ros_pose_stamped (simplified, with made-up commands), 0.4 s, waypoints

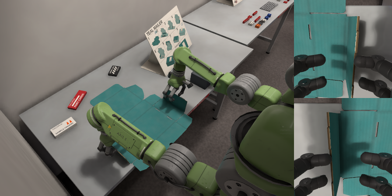R 543 -188 68, 0 13 -99, 0 99 13, 38, tips 18 -22 128, 18 32 131, -18 32 131, -18 -31 131. L 544 216 68, 0 -13 -99, 1 99 -13, 37, tips 18 22 128, 18 -32 130, -18 -32 131, -18 31 130. Base. Camera 103 462 893, 48 -48 -73, -73 -68 -2
right_pose: {position: {x: 0.5428, y: -0.1876, z: 0.0677}, orientation: {x: -0.001, y: 0.998, z: 0.066, w: 0.000}}
right_gripper: {position: 0.0383}
right_thumb: {thumb_x: 0.0184, thumb_y: -0.0225, thumb_z: 0.1283}
right_index: {index_x: 0.0184, index_y: 0.0318, index_z: 0.1306}
right_middle: {middle_x: -0.0184, middle_y: 0.0318, middle_z: 0.1306}
right_ring: {ring_x: -0.0184, ring_y: -0.0312, ring_z: 0.1306}
left_pose: {position: {x: 0.5443, y: 0.2161, z: 0.0679}, orientation: {x: 0.003, y: 0.998, z: -0.066, w: 0.001}}
left_gripper: {position: 0.0372}
left_thumb: {thumb_x: 0.0185, thumb_y: 0.0216, thumb_z: 0.1282}
left_index: {index_x: 0.0184, index_y: -0.0316, index_z: 0.1305}
left_middle: {middle_x: -0.0184, middle_y: -0.0316, middle_z: 0.1305}
left_ring: {ring_x: -0.0184, ring_y: 0.0314, ring_z: 0.1302}
base: {forward: 0.0000, left: 0.0000, turn_left: 0.000}

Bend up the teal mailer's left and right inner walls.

right_pose: {position: {x: 0.5429, y: -0.1966, z: 0.0693}, orientation: {x: 0.002, y: 0.998, z: 0.070, w: -0.001}}
right_gripper: {position: 0.0448}
right_thumb: {thumb_x: 0.0184, thumb_y: -0.0292, thumb_z: 0.1321}
right_index: {index_x: 0.0184, index_y: 0.0320, index_z: 0.1307}
right_middle: {middle_x: -0.0184, middle_y: 0.0320, middle_z: 0.1307}
right_ring: {ring_x: -0.0184, ring_y: -0.0315, ring_z: 0.1307}
left_pose: {position: {x: 0.5449, y: 0.2249, z: 0.0701}, orientation: {x: 0.002, y: 0.997, z: -0.071, w: 0.001}}
left_gripper: {position: 0.0456}
left_thumb: {thumb_x: 0.0185, thumb_y: 0.0297, thumb_z: 0.1324}
left_index: {index_x: 0.0184, index_y: -0.0308, index_z: 0.1306}
left_middle: {middle_x: -0.0184, middle_y: -0.0317, middle_z: 0.1304}
left_ring: {ring_x: -0.0184, ring_y: 0.0311, ring_z: 0.1303}
base: {forward: 0.0001, left: 0.0000, turn_left: 0.000}
